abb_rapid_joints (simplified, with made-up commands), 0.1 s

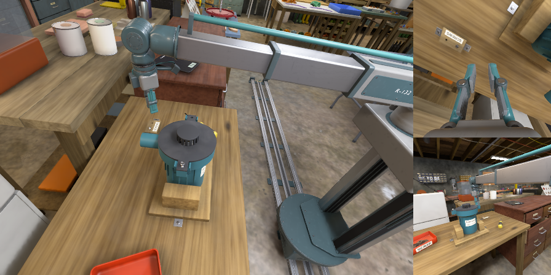R joints -1 93 225 225 -3 -97 -31, 945 -1 195, -6 -6 -100, -53 85 -2, 22. Torso joints 674. Base. Camera 777 561 607, -4 -73 -69, -99 -5 11
MoveAbsJ [-0.8,93.3,225.4,225.4,-3.4,-96.8,-31.4], v10, fine, tool0;
g_MoveTo 21.7;
Set_torso [674.2];
Set_base [0.0,0.0,0.0];

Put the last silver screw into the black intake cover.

MoveAbsJ [2.3,89.8,232.8,232.8,-1.8,-91.1,-41.2], v400, fine, tool0;
